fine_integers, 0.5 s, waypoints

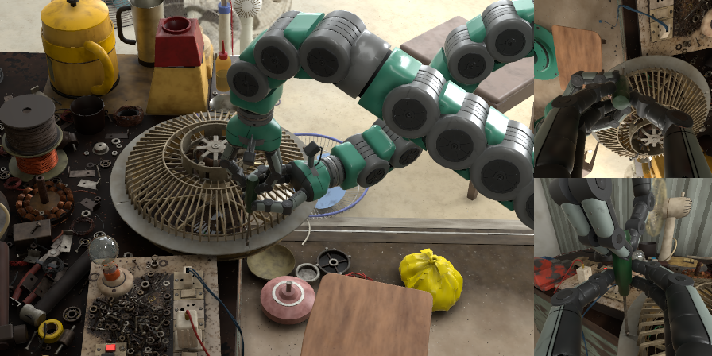R 787 243 185, 64 76 3, 76 -64 3, 18, tips 0 -18 145, 12 17 147, -12 17 146. L 793 247 228, 3 0 -100, 98 20 3, 12, tips 0 15 145, 12 -16 146, -12 -13 146. Camera 435 1195 1163, 24 -70 -67, -94 -35 3
78712,24274,18515,-16688,-8082,-17472,1778,0,-1775,14544,1151,1692,14688,-1152,1733,14603,79257,24710,22791,19688,24138,338,1211,0,1457,14464,1151,-1647,14617,-1152,-1280,14622

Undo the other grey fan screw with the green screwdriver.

78686,24228,18516,-16688,-8087,-17470,3108,0,-2455,14567,1152,2449,14664,-1152,2381,14623,79234,24642,22718,19645,24153,331,0,0,-941,13061,1151,467,13715,-1151,734,13610
